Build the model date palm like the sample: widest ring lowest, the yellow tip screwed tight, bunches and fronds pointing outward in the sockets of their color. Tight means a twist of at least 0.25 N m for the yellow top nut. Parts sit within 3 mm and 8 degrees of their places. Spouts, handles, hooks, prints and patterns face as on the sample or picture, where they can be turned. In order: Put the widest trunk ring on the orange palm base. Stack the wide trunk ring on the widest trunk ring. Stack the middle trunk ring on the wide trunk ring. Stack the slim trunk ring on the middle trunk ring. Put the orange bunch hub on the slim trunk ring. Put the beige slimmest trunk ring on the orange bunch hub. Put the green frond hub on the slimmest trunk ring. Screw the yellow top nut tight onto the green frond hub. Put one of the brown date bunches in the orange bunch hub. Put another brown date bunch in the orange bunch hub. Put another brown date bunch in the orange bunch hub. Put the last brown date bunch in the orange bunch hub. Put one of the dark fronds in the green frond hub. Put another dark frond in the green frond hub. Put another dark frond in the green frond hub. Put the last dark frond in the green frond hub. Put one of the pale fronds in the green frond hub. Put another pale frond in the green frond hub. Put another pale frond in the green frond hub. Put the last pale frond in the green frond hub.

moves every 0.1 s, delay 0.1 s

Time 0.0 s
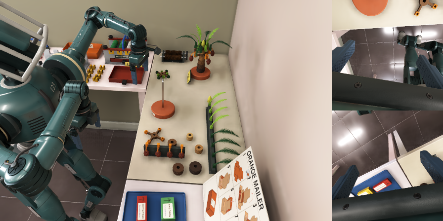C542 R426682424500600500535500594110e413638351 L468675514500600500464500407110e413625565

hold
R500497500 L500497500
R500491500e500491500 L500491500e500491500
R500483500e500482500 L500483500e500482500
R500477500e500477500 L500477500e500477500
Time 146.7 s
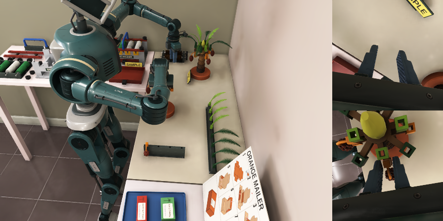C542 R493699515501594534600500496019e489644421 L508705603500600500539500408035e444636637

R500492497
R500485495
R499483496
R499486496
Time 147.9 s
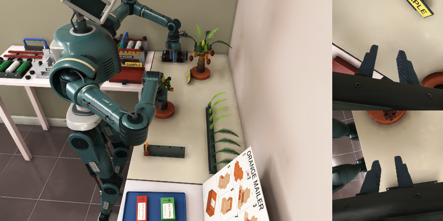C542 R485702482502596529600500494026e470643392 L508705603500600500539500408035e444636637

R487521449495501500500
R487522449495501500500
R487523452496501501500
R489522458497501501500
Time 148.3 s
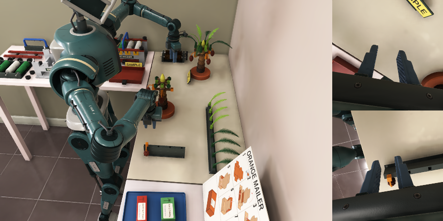C542 R479712461502597524600500493026e451645379 L508705603500600500539500408035e444636637

R492519471498500500500
R495515482498500500500
R498508492
hold
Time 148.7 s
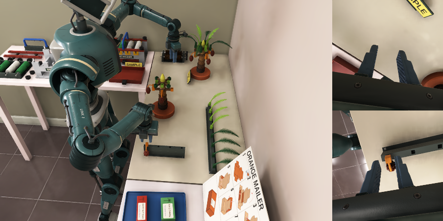C542 R477718452501598522600500493026e442645375 L508705603500600500539500408035e444636637

hold
hold
R501507501
R501515501
R500518500500499500500e505503502
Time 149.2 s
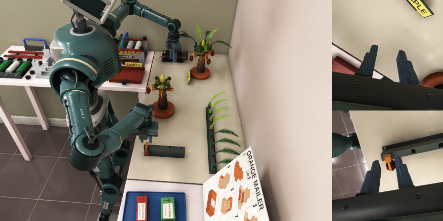C542 R477720452502598521600500493026e443647376 L508705603500600500539500408035e444636637

R500516500
R501510500
hold
hold
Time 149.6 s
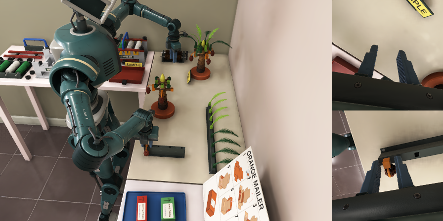C542 R477726452501598522600500494026e444647376 L508705603500600500539500408035e444636637

R499499500500500500474
hold
R500500500
hold
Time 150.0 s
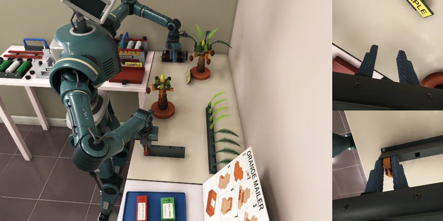C542 R477725452501598522600500494011e444647376 L508705603500600500539500408035e444636637

hold
hold
R500492499
R500484499
R500480499
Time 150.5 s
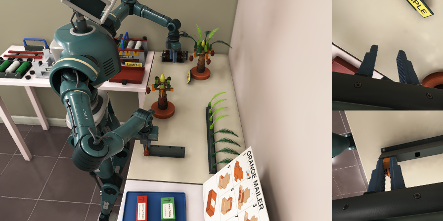C542 R477723452501598522600500493010e443646376 L508705603500600500539500408035e444636637

R501481501
R503480507
R506478514500499500500
R511472524500494500500
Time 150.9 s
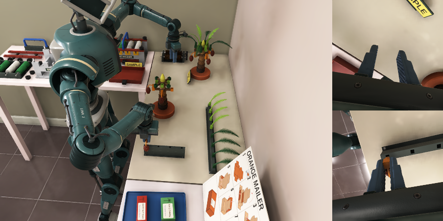C542 R478714453501598521600500494010e445644376 L508705603500600500539500408035e444636637

R513467531500488500500
R513467532499483500500e541487522
R512470529499480500500e537485522
R509477522499483500500
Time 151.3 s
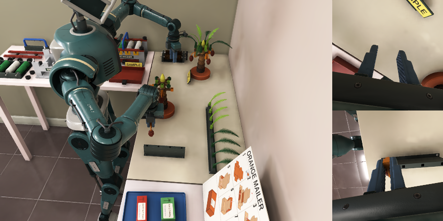C542 R483701466497598520599500513010e462639385 L508705603500600500539500408035e444636637

R506483516500487500500
R506485515500487500500
R508483519500484500500
R511477527499476499500
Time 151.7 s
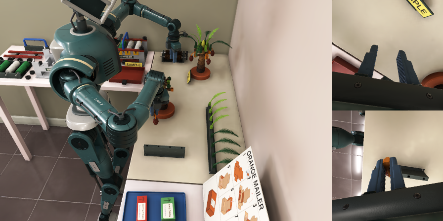C542 R486693473493598518594500535010e470636392 L508705603500600500539500408035e444636637

R515472535499468499500
R518473541499464499500
R519476544499464499500
R519482545499466498500e527488555
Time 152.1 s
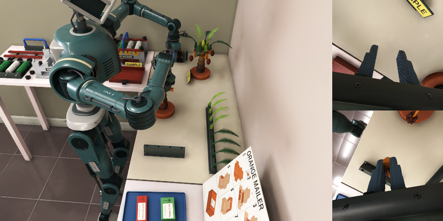C542 R492682489487598512567500574010e485631412 L508705603500600500539500408035e444636637

R518487543499469498500e521490554
R515493535500475498500e514496543
R512498526501483499500e508499530
R509501519500488499500
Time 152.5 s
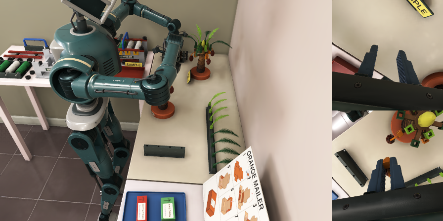C542 R499677506485599505531500595010e491628431 L508705603500600500539500408035e444637637

R509502519500489499500
R513506527500487499500
R516513535500485499500
R515524534500488499500
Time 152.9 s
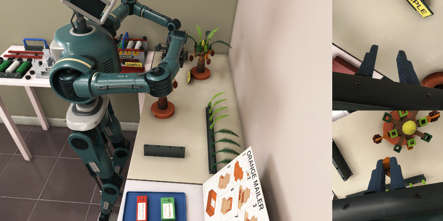C542 R504679516485599502513500599010e494629445 L508705603500600500539500408035e444637637

R512533527
R507530515500499499500
R503523506
R501512501
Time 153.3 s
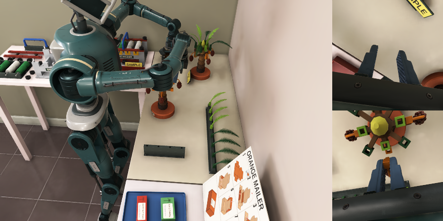C542 R508691526486599500505501600010e494636454 L508705603500600500539500408035e444637637

R500504500
hold
hold
hold
R498501500
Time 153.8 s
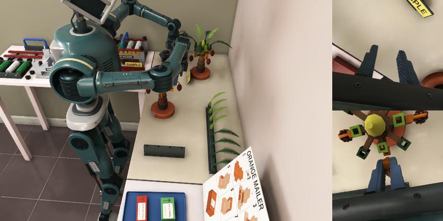C542 R508693526486599500505500600010e494636454 L508705603500600500539500408035e444637637

R497503500500499500500
R496503500
R496503500
R496504500501500500500
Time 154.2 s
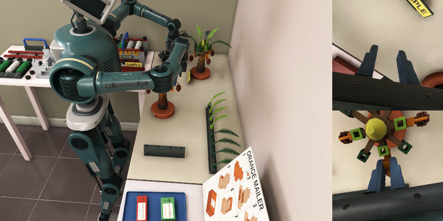C542 R507694526486599500504500600010e494637454 L508705603500600500539500408035e444637637

R497504500
R498505500
R499505500
R500505500
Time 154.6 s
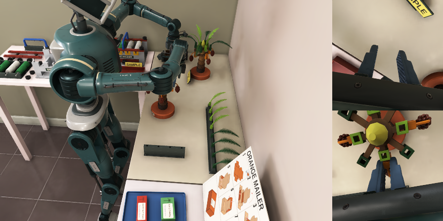C542 R506696526486599501504499600010e494638453 L508705603500600500539500408035e444637637

R500505500
R500506500
R500506500
R500506500
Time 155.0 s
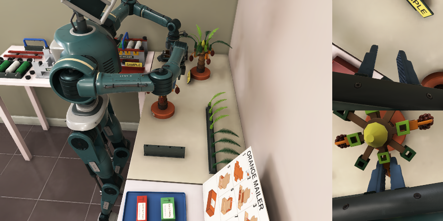C542 R506698526486599501504499600010e494639453 L508705603500600500539500408035e444637637

R500506500
R500506500
R500506500
hold
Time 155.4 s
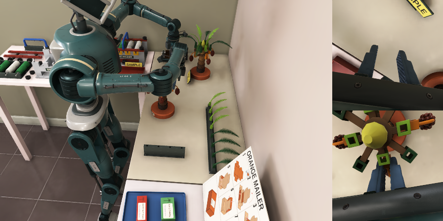C542 R506699526486599501504499600010e494640453 L508705603500600500539500408035e444637637

hold
R500504500
R500501500500500499510
R500501500500500499509
R500500500
hold
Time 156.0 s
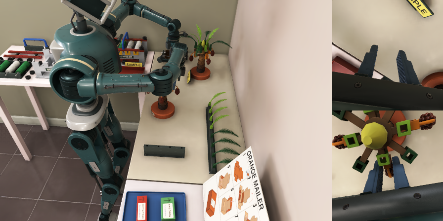C542 R506699526487599501504500600019e494640453 L508705603500600500539500408035e444637637

R500498500
R501492500
R502485500
R502482499
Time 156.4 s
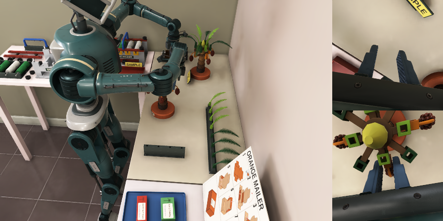C542 R506697526487599501504499600019e494638453 L508705603500600500539500408035e444637637

R503484497
R509492490
R516500481500500500507
R525507470500500498500
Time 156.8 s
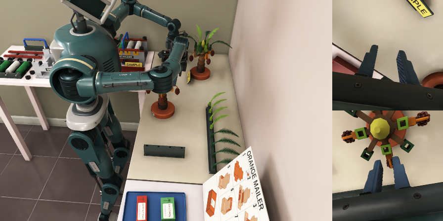C542 R509692523487599501504499600019e494636449 L508705603500600500539500408035e444637637

R532511463499500496500
R536513459499501493500
R536514458499501491500
R537515457499501490500
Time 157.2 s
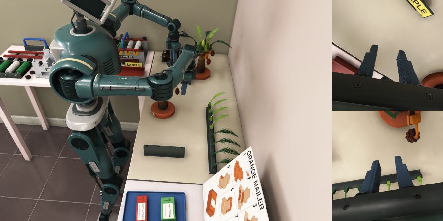C542 R523696507495600501505500600026e493637438 L508705603500600500539500408035e444637637

R537515458499501490500
R537516459499501490500
R537518459499501491500
R535522461500501492500
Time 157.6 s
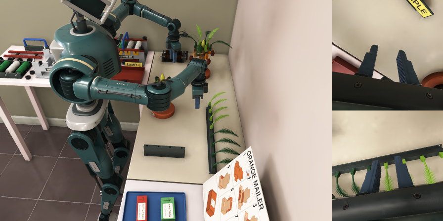C542 R539703489509600499506500600026e491640427 L508705603500600500539500408035e444637637

R532527463500500494500
R526532469499500496500
R520535477
R511531487
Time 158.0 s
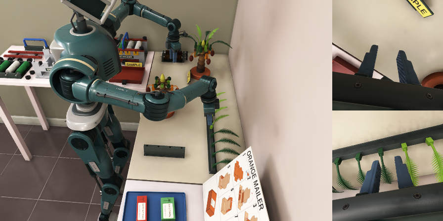C542 R552716475516599499507500600026e490647425 L508705603500600500539500408035e444637637

R504522494
R501511499
hold
hold
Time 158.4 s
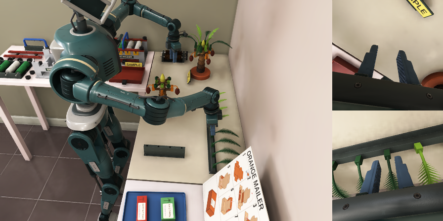C542 R554724472517599499507500600026e490650426 L508705603500600500539500408035e444637637

R500500500
R500501500
R500507500
R499514500
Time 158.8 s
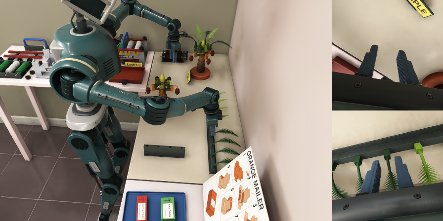C542 R554725472517599499507500600026e490651426 L508705603500600500539500408035e444637637

R499517500
R500516500
R500510500
R500504500
